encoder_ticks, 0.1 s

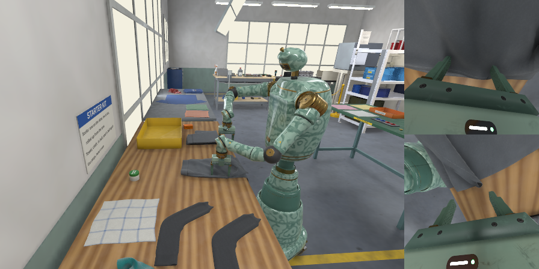R joints 84 37 -107 111 98 -85 18, 392 -145 915, 0 1 -100, 100 -9 0, 77. L joints 40 13 -50 77 72 -113 -18, 465 105 816, 0 0 -100, -99 15 0, 90. Torso joints 396. Base. Camera 684 1250 1518, -8 -93 -36, -100 8 2
3008,2467,830,3313,3164,1083,2253,77,2502,2199,1474,2928,2863,763,1841,90,396,0,0,2048

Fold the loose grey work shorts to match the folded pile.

3008,2466,830,3312,3163,1083,2254,77,2500,2199,1473,2924,2858,770,1836,90,396,0,0,2048
